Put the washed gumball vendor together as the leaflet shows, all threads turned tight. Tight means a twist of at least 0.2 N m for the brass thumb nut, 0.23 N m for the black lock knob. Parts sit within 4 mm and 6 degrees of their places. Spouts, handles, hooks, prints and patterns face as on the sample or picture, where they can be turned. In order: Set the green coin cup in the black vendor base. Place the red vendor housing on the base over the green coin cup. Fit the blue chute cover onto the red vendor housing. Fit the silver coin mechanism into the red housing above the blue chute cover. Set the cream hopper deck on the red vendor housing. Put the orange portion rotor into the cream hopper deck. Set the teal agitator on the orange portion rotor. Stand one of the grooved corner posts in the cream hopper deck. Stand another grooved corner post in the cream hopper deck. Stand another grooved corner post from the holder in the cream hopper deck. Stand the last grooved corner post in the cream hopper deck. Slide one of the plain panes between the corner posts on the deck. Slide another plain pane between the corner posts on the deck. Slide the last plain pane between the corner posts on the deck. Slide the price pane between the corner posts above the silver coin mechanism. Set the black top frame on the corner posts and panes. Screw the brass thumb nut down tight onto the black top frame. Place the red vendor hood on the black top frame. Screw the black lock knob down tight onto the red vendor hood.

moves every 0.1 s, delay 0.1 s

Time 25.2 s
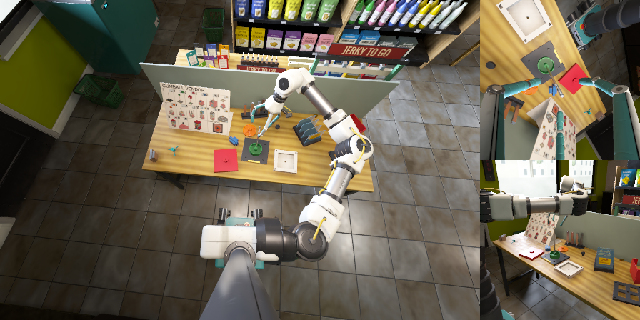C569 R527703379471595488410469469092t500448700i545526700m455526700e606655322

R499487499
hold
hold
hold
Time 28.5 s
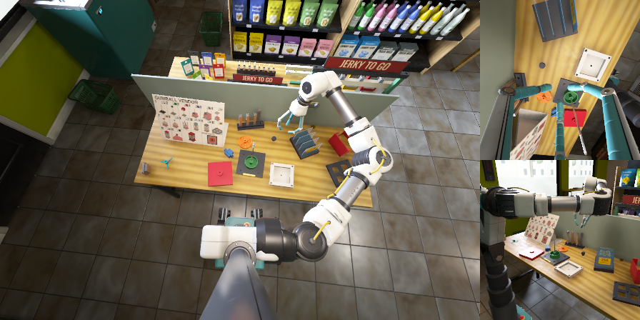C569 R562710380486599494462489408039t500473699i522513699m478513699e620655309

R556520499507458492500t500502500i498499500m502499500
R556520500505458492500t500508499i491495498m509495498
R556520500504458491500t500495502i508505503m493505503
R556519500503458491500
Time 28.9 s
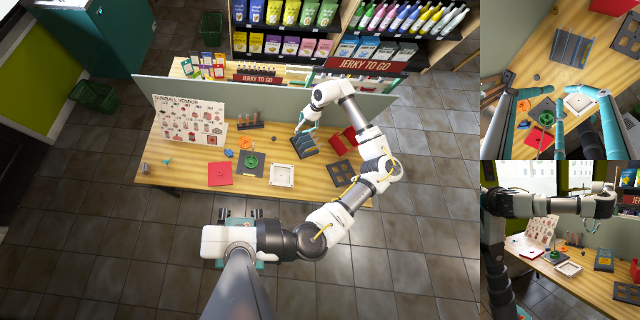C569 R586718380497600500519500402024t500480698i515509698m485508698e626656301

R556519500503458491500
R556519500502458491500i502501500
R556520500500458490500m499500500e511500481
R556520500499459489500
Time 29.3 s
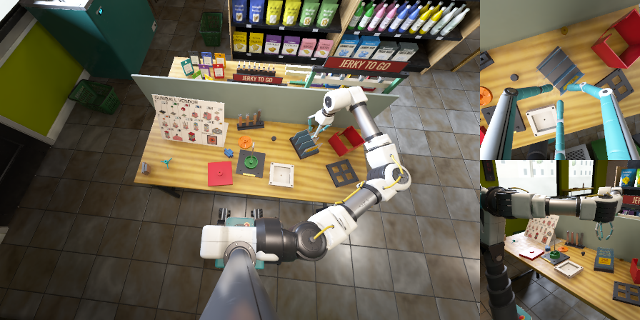C569 R607726381507600504565498424035t500476700i521512700m480512700e631657294

R556519500498459488500
R555520499497459488500
R556520500496459488500
R556520500495459488500
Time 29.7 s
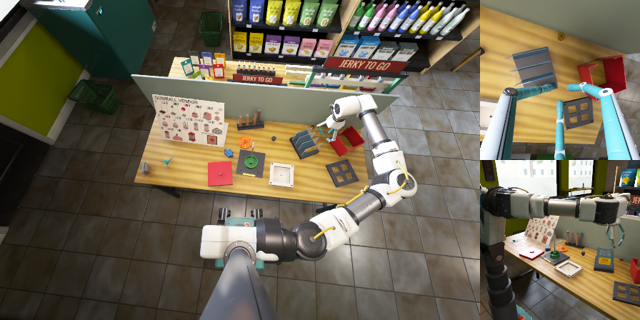C569 R629734382518598508593486467035t500476700i520512699m479512700e634658288

R555519500495460487500
R552519500494463488500
R546518500494467488500
R534518499495475491500
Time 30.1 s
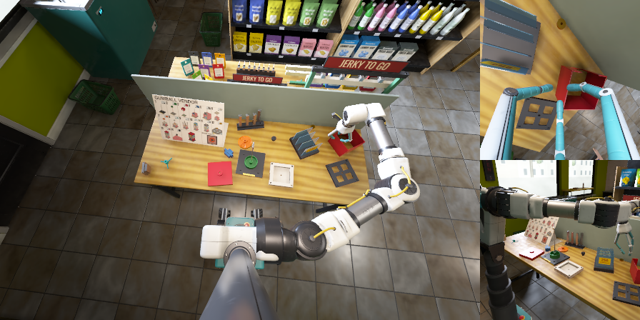C569 R647740382526596512596473510035t500476700i520512699m479512700e636659284

R521516499497484494500
R510510499499492497500
hold
R499500499500499499500
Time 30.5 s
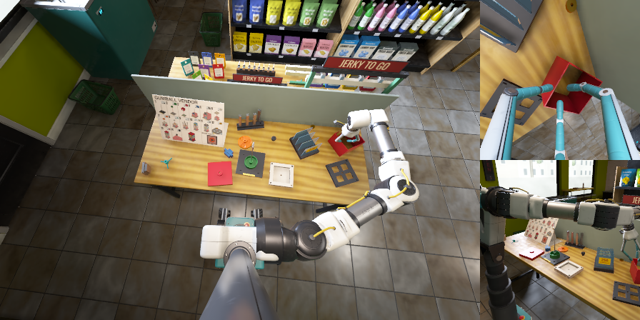C569 R660747382531594515586465538035t500476700i520512699m479512700e636661283

hold
hold
hold
hold
hold
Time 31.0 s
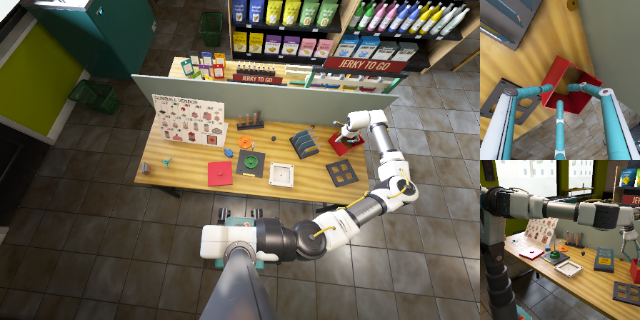C569 R660748382532594515585465540035t500476700i520512699m479512700e636661283

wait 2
R499508499
R499518500
R499530499
R499534499
R499531498
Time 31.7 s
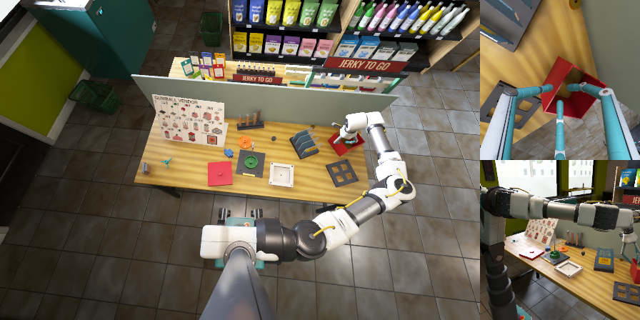C569 R660754383532594515585465540035t500476700i520512699m479512700e635663285

R499523499
R499513499
hold
R499500499
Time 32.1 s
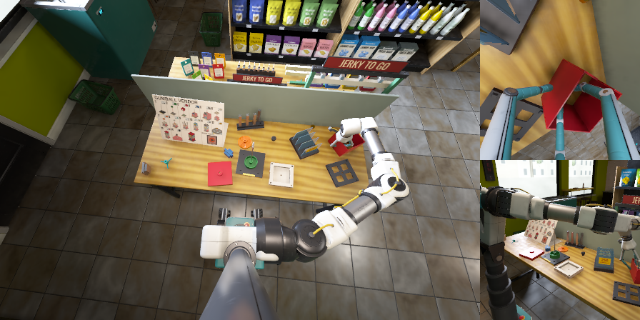C569 R660763383532594515585465540035t500476700i520512699m479512700e634667286

hold
hold
Rt500505500i496498500m505497500
hold
Rt500505500i496498500m505497500
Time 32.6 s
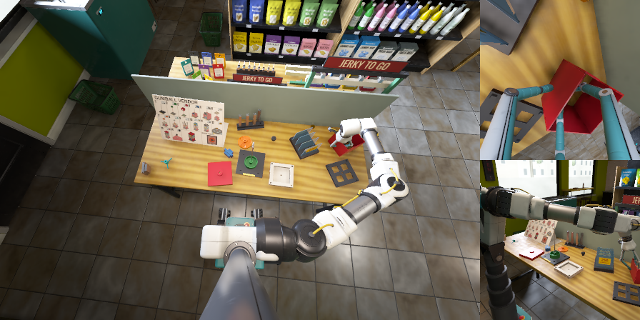C569 R660764383532594515585465540033t500477700i520511699m480511700e634667286

Rt500505500i496498500m505497500
Rt500505500i496498500m505497500
Rt500505500i496498500m505497500
Rt500505500i496498500m505497500
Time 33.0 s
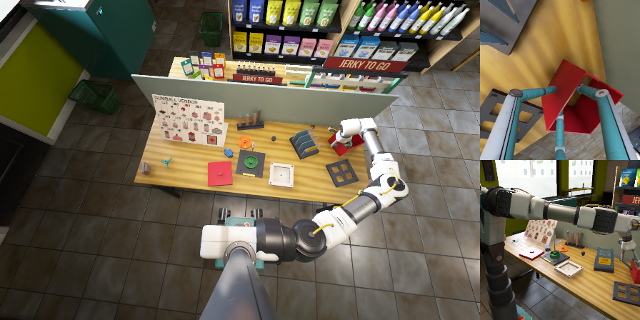C569 R660764383532594515585465540017t500486700i514508699m488507700e634667286

Rt500505500i496498500m505497500
Rt500505500i496497500m505497500
Rt500501499i496497500m505497499
Rt500500499i496497500m506496499
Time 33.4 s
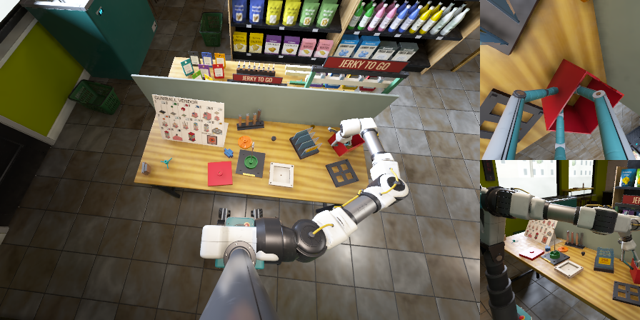C569 R660764383532594515585465540007t500490700i509506700m492505700e634667286

Ri495497500
Ri495497500
Rt500501500i498499499m502498499
Rt500515494i481489490m520488490
Rt500530487i465479478m537478477
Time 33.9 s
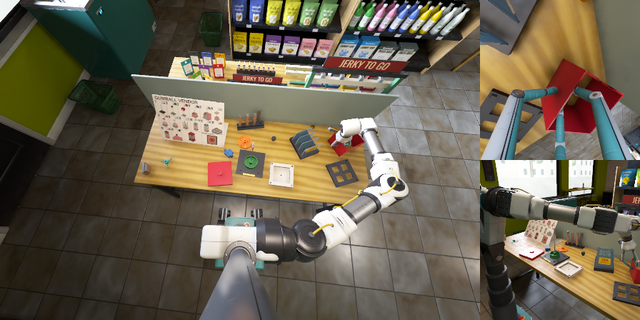C569 R660764383532594515585465540003t500488700i506504700m495503700e634667286

Rt500539479i454473467m548472465
hold
R499493499t500536481
R499484499t500535482
R499477499
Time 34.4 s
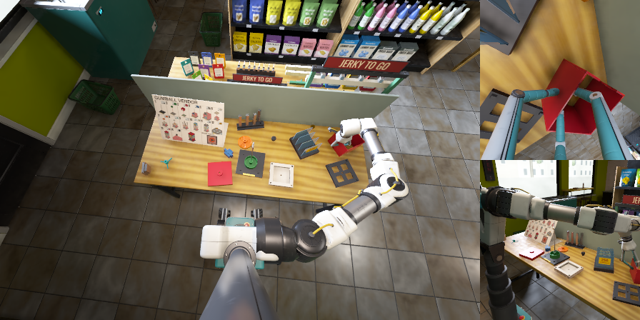C569 R660764382532594515585465540000t500493697i504503698m497503699e633667286

R498473499
R498476498
R497483499
hold
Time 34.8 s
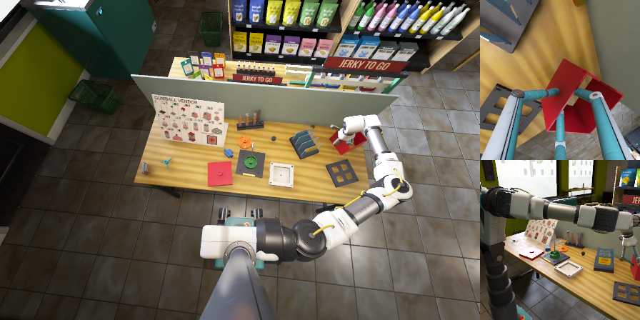C569 R660757382531594515585465540000t500493697i504503698m497503699e634664285

hold
R499497499
hold
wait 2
R492489497502505500500e501495499
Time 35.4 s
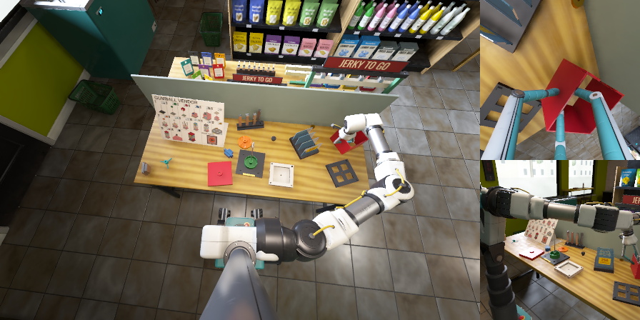C569 R660755382531594515585465540000t500493697i504503698m497503699e635664284

R484480495504512503500
R472466492507521506500
R464455490508529509500
R456447488509535511500
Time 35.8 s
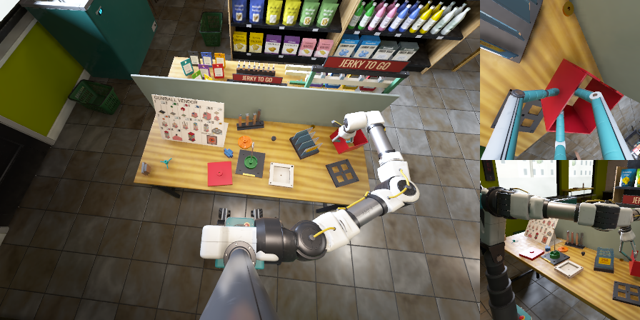C569 R653748381529595515592468523000t500493697i504503698m497503699e636661282

R453444488509538513500
R450448487508540513500
R451452487507541513500
R451459487506541513500
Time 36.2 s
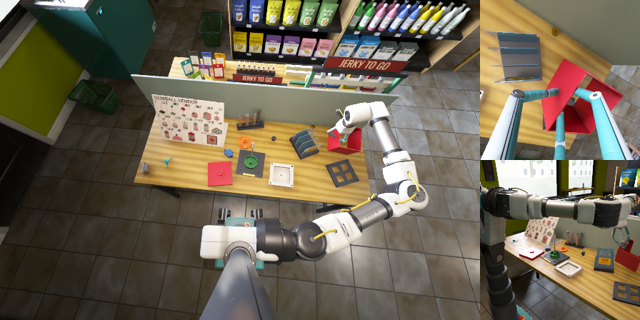C569 R636730377520597514595484474000t500493697i503503698m497503699e637657279

R451463487505542513500
R451466487504542512500
R450466488503542512500e499493503
R450466488502542512500e498492505
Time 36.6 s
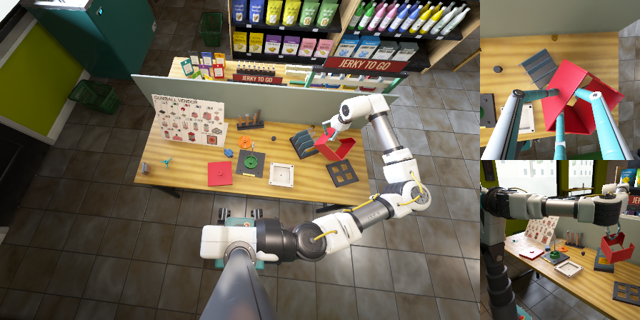C569 R618717373511599513571501429000t500493697i503503698m497503699e638655279

R451466487501542513500
R451466486500542513500
R451467487499542513500
R450467487498542512500
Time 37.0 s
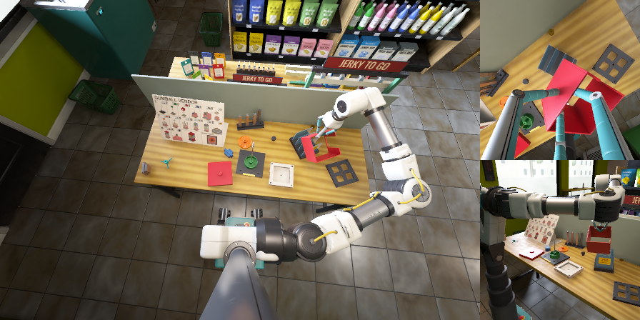C569 R603708369502599512531511406000t500493697i504503698m497503699e637652281

R451467487496542512500
R451467487495542512500
R451467487494542513500e493492514
R451467487494543512500e494490512
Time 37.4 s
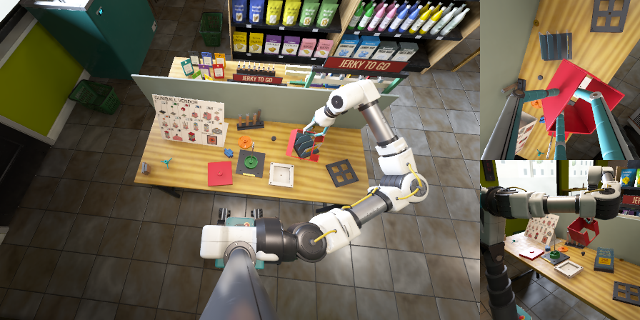C569 R582695365492599511472508404000t500493697i504503698m497503699e635651286

R451466487493542512500
R451467487491542512500
R451468487490542512500
R451472487489542512500
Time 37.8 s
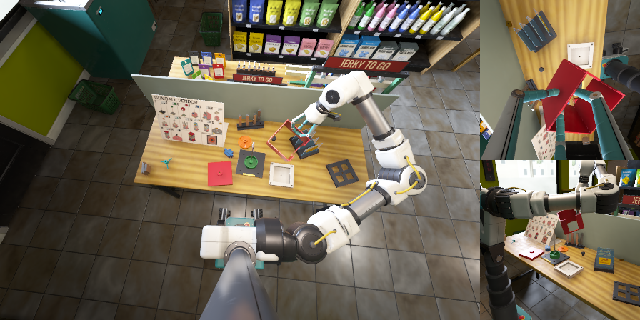C569 R564683360482598509428493431000t500493697i504503698m497503699e632646291

R451478487489541512500
R451489487488541512500
R452501487487540512500
R456512488487537511500e497505504
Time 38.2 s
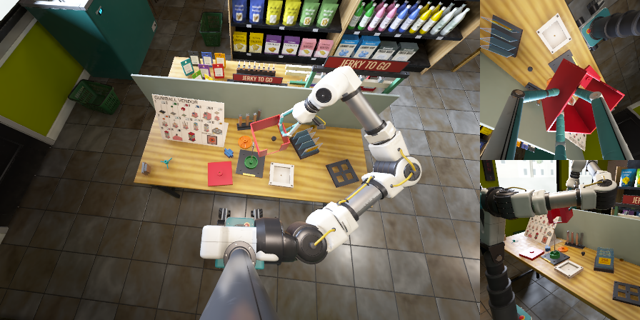C569 R547677356473596508406475477000t500493697i504503698m497503699e628643298

R462521489489531509500e500508500
R475537492493521507500e506515493
R487553496496511504500
R496565498
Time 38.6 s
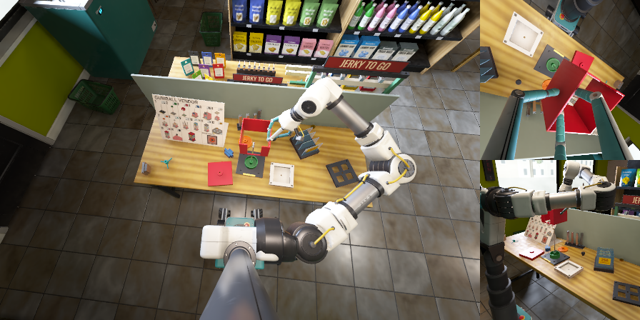C569 R535685353467594507407466512000t500493697i504503698m497503699e627646300

R499571498
R499573499
R500574498
R500573498e506527489
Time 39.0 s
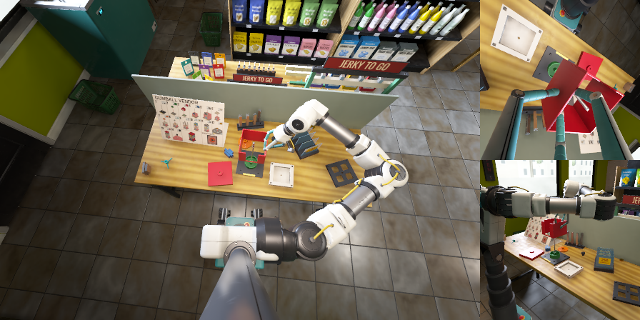C569 R534712353466594506408466516000t500493697i504503698m497503699e629657298

R499572498e504525491
R499568499e502525493
R499561499e500522495
R499548499e500518496
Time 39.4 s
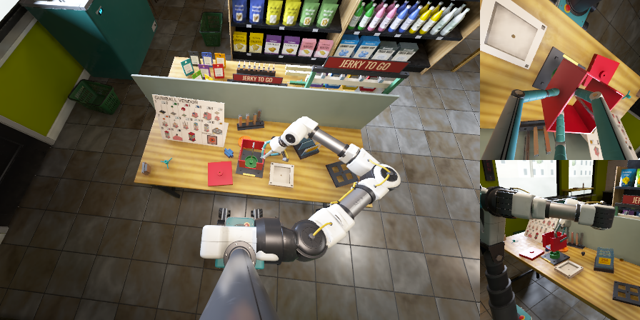C569 R534741353466594506408465516000t500493697i504503698m497503699e629666296

R499535499e501512496
R499523499
R499515499
R499508498
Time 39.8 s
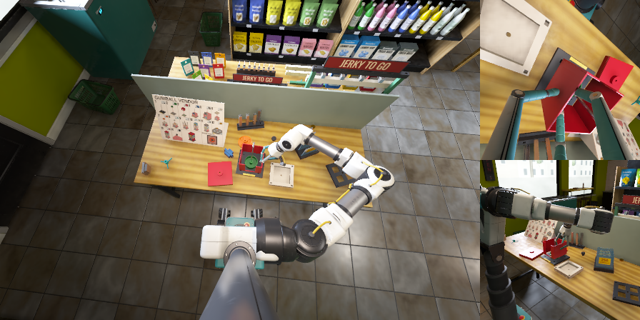C569 R534754353466594506408465516000t500493697i504503698m497503699e628671296

hold
R499499499501500501500
R499498499501500502500
hold
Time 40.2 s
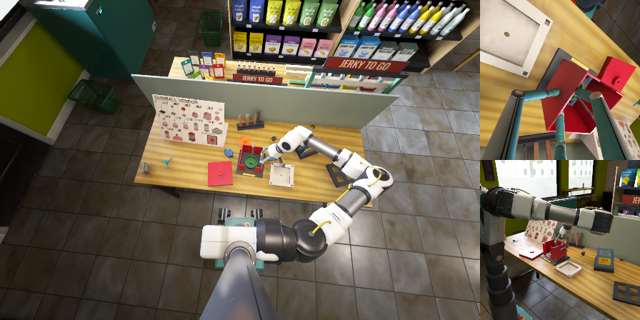C569 R534756353466594506408465516000t500493697i504503698m497503699e628672296

hold
hold
R498499499
R498500499501500501500
R498504499
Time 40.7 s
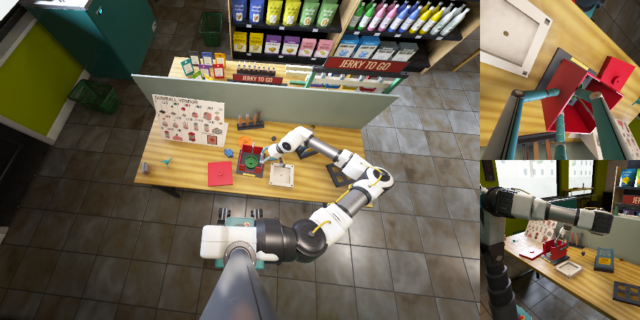C569 R534756353465593507408464516000t500493697i504503698m497503699e628672295

R499506499
R499508499
R499507499
R499504499
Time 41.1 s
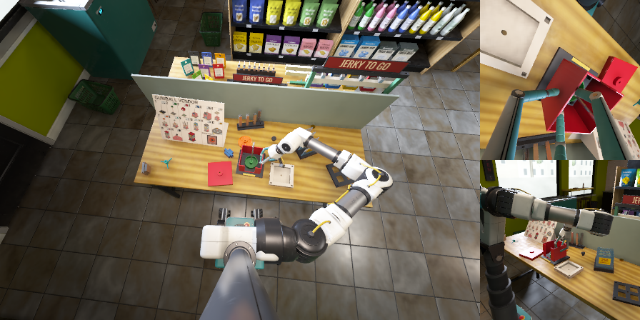C569 R533758353465593507408464516000t500493697i504503698m497503699e628673295

R499501499
hold
hold
hold
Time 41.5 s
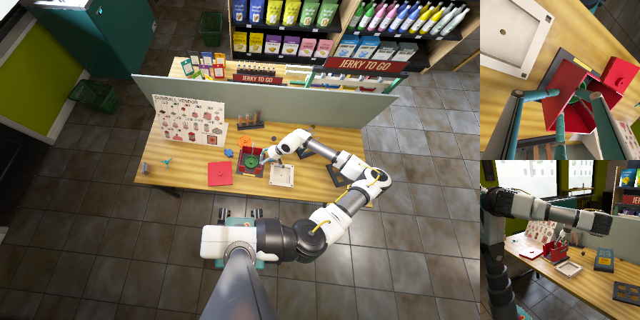C569 R534760353465593507408464516000t500493697i504503698m497503699e628674295

hold
hold
R499498498
hold
hold
R500498499
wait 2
R499499499500500500500t500534483i456474469m545473467
Rt500519491i472483482m529482480
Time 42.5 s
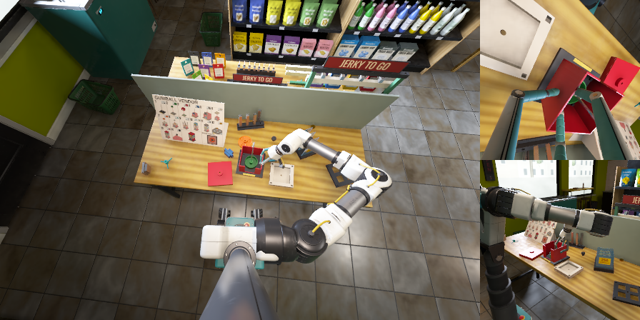C569 R534761353465593507408464516000t500493697i504503698m497503699e628674295

Rt500489500i505502497m495502496
Rt500468502i530516501m469517500
Rt500465503i534519502m467519502
Ri527515502m473515502
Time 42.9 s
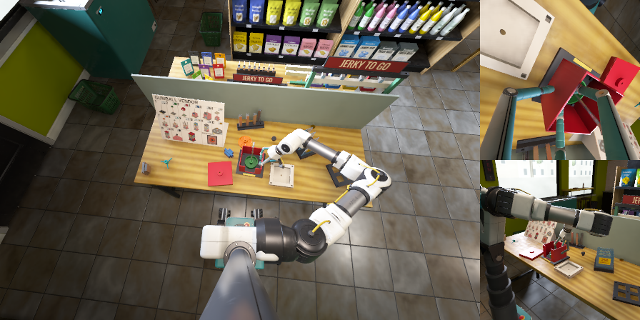C569 R534761353465593507408464516037t500471698i520512698m480512698e628674295

Rt500493500i509505500m490505500
Rt500501500
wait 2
R499497499
R499488499
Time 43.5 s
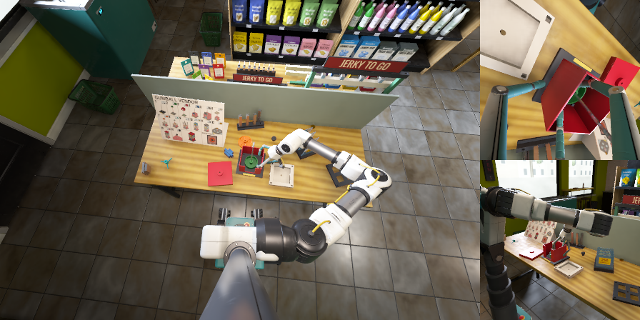C569 R534761353464593507408464516072t500458699i537521699m463521699e628674295

R499477499
R498464500
R498455503500499499500
R496458514501496498500
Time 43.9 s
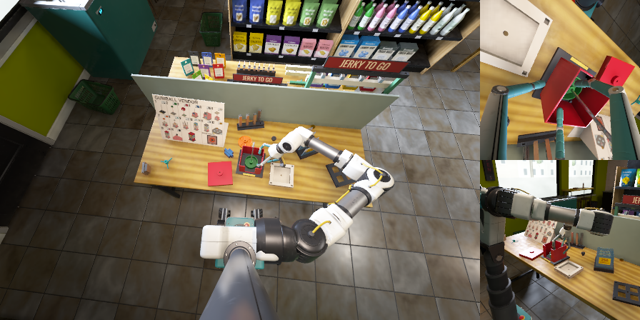C569 R534754353465593507408464516072t500458699i537521699m463521699e629672295

R493467528501492497500
R488480544502488496500e476492535
R483489554502484495500
R478496555503481494500
